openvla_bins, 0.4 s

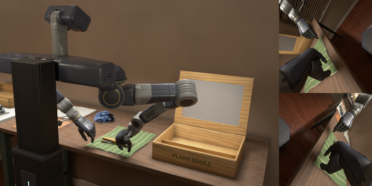R -76 297 1529, 14 84 53, -89 -13 44, 15, tips 15 25 125, 15 68 125, 6 43 74, -9 40 66, -21 39 60. L -285 265 1633, 14 83 53, -89 -13 44, 15, tips 15 -26 124, 15 -67 125, 6 -43 74, -10 -40 66, -21 -39 60. Base. Camera 1538, 2 -97 -25

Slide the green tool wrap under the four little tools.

127 139 132 128 128 128 39 128 128 128 128 128 128 128 128 128 128 128 128 128 128 128 129 139 131 128 128 128 40 128 128 128 128 128 128 128 128 128 128 128 128 128 128 128 128 128 128
